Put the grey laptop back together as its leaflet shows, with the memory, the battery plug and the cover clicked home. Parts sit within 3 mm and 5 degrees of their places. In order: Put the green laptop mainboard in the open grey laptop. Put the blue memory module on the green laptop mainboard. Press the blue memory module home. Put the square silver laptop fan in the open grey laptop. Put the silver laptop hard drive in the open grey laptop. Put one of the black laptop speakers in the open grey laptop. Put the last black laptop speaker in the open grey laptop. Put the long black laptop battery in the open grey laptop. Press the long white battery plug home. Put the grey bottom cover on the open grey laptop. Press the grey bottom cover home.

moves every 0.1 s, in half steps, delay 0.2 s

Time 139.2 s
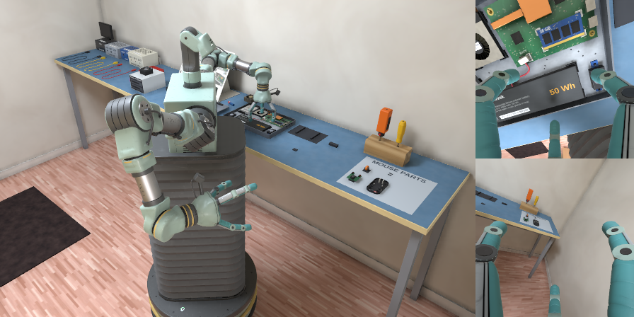C533 R506675469586508550550504413142t500418647i571541647m429541647e438607465 L534728709500600500585500447111t500565647i554469647m445468647e470658735

L501498516500460500500t500492500i490506500m510506500
L501498516500460500500t500492500i490506498m510506498
L502498514500458500500t500492500i490506494m510506494
L502498514501460499500t500492500i490506490m510506490
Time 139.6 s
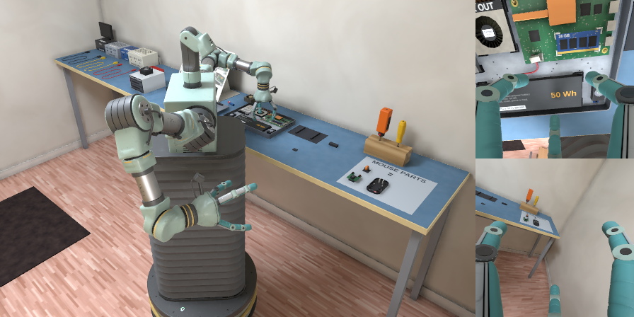C533 R506675470586508550550504413142t500418647i571541647m429541647e438607465 L534728712500600500595500470087t500557647i542476647m457475647e469658735

L504498516501460499500t500492500i489506488m511506488
L501498516501460499500t500489494i490506491m510506491
L501498516500458500500t500488490i491505495m510505495
L502500514500458500500t500489489i492505499m509505499
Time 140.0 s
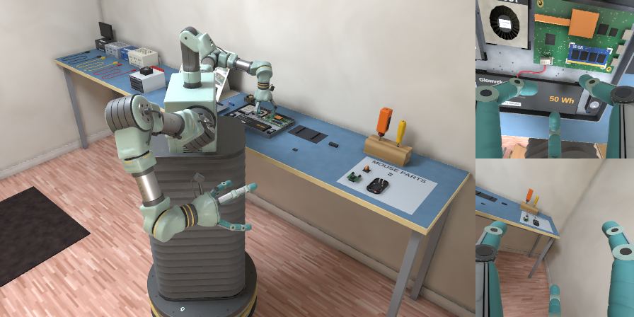C533 R506675470586508550550504413142t500418647i571541647m429541647e438607465 L535728714500600501600500494059t500547647i528484635m471484635e469659735

L502500514500460500500t500488491i495503500m505503500
L502500514500460500500t500490495i496502500m504502500
L502498514500460500500t500492498
L502498517500458500500t500495499
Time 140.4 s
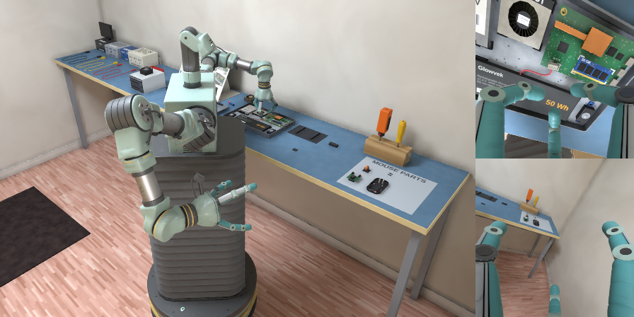C533 R506675470586508550550504413142t500418647i571541647m429541647e438607465 L536729717500600500598500519035t500531634i520489633m480488633e469659735

L504500516501460499500t500496500
L501500516501460499500t500496500
L502502514500460500500t500495498i497502498m503502498
L501500516500460500500t500498500i500501500m500501500
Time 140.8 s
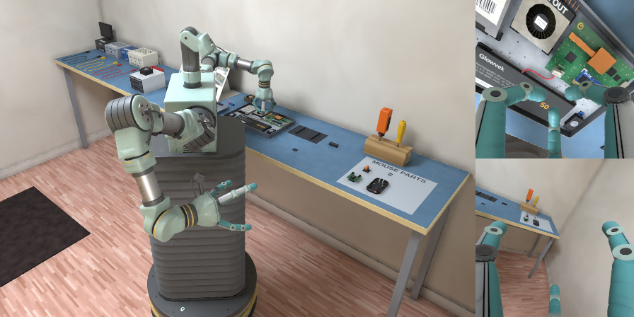C533 R505675470586508550550504413142t500418647i571541647m429541647e438607465 L536729720500600500590500543028t500524633i518489633m482489633e469659735

L502502514500460500500i500500501m499500500
L501502516500460500500i501499501
L502504514500460500500
L502504514500464500500
